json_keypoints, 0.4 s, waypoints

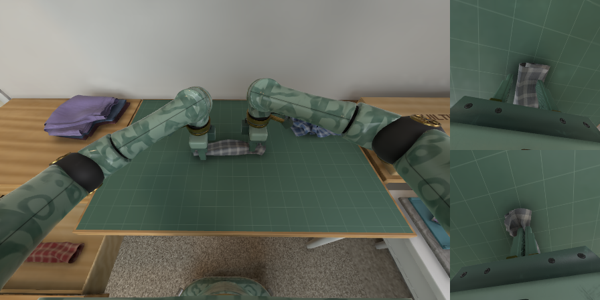R 551 -94 828, 1 1 -100, -100 1 -1, 4. L 539 75 824, 11 0 -99, 99 0 11, 47. Base. Head 0 52. Camera 178 0 1281, 62 0 -78, 0 -100 0
{"right": {"points": [549.9, -94.6, 947.9, 562.5, -94.0, 828.0, 538.7, -93.9, 827.8]}, "left": {"points": [526.8, 75.1, 943.8, 572.8, 74.5, 828.0, 506.2, 74.8, 820.9]}, "base": [0.0, 0.0, 0.000], "head": [0.002, 0.901]}

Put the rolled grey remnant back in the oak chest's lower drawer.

{"right": {"points": [549.9, -94.6, 947.3, 560.5, -94.1, 827.4, 540.1, -93.9, 827.3]}, "left": {"points": [527.5, 75.4, 932.4, 573.3, 74.8, 816.5, 506.7, 75.1, 809.5]}, "base": [0.3, 0.0, 0.000], "head": [0.002, 0.902]}
